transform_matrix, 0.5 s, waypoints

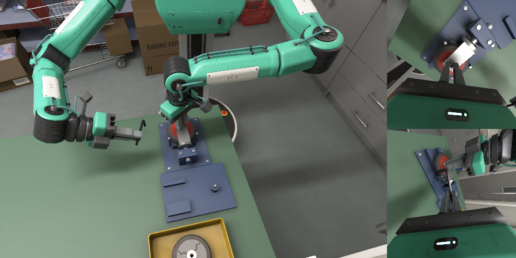R 599 -211 134, -14 86 -48, 6 49 87, 5. L 520 -85 76, 0 1 -100, 68 -73 -1, 11. Base. Camera 982 -71 673, -60 3 -80, 5 100 1
right matrix: -0.988 0.056 -0.141 0.599 -0.095 0.495 0.864 -0.211 0.118 0.867 -0.484 0.134; gripper: 0.005
left matrix: 0.731 0.682 -0.001 0.520 0.682 -0.731 0.009 -0.085 0.005 -0.007 -1.000 0.076; gripper: 0.011
base: 0.000 0.000 0.000

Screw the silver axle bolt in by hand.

right matrix: -0.988 0.057 -0.141 0.599 -0.095 0.495 0.864 -0.211 0.119 0.867 -0.483 0.134; gripper: 0.000
left matrix: 0.944 -0.331 -0.001 0.521 -0.331 -0.943 0.005 -0.086 -0.003 -0.004 -1.000 0.076; gripper: 0.000
